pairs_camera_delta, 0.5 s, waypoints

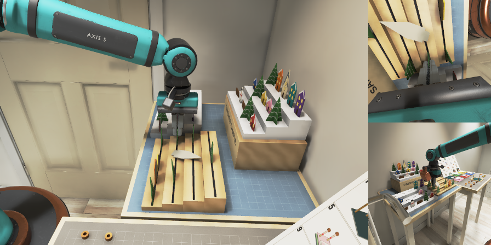R -20 25 733, -2 85 53, -100 -3 1, 4. Camera 475, 2 -85 -53

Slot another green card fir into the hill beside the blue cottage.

position x=+1 y=-26 z=-12 grip=-4
